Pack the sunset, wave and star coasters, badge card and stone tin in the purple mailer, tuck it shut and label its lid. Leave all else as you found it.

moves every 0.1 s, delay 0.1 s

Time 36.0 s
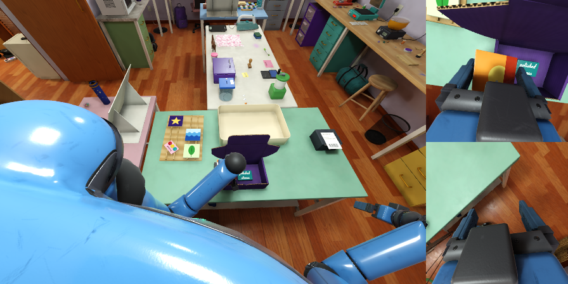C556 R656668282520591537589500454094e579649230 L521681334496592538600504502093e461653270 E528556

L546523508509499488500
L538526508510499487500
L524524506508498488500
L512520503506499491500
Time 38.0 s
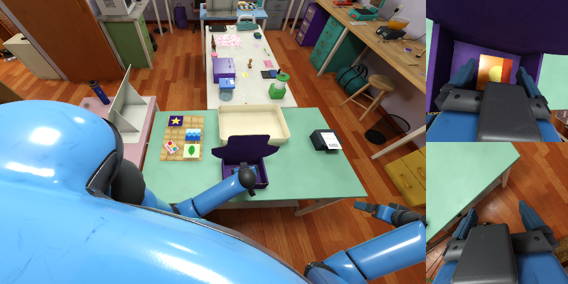C556 R656668282520591538589500454094e579649230 L540691338515583554598479504094e461653269 E528556

hold
hold
L497492499497502502494
L491484497494504503500
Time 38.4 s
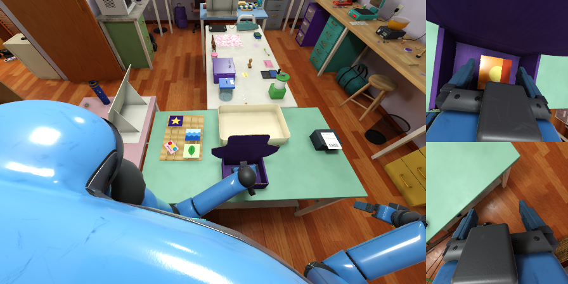C556 R656668282520591537589500454094e578649230 L540689337515584552598481504094e461653269 E528556

L477478496491505505500
L463476495489506506500
L454478497490505506500
L449482499492504506500
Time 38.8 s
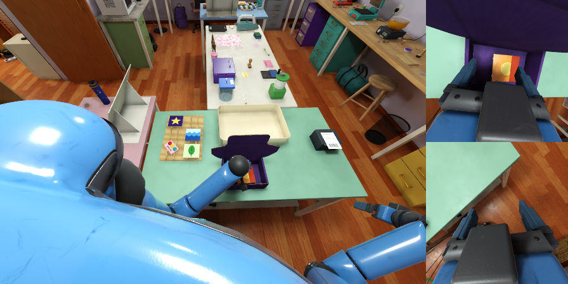C556 R656668282520591538589500454094e578649230 L525679336512591539599488498088e458653268 E528556

L448486501493504505500
L447489504494503504500
L447492507495502504500
L447495510496502504500
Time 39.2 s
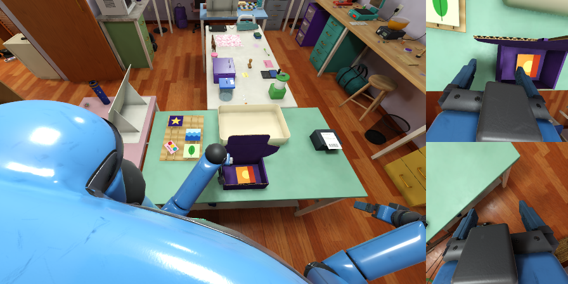C556 R656668282520591538589500454094e579649230 L502674337509595530600493493088e454652262 E528556

L448498515497501504500
L449501520
L452504526499500503500
L456507532500500503500
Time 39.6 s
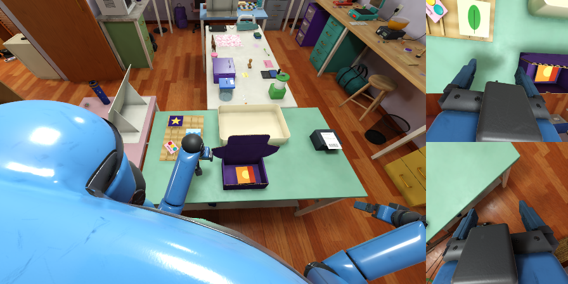C556 R656668282520591538589500454094e579649230 L481674346506596526600496492088e456652261 E528556

L462510537501499502500
L468513542502498501505
L475516546504498501500
L481518549505498501500
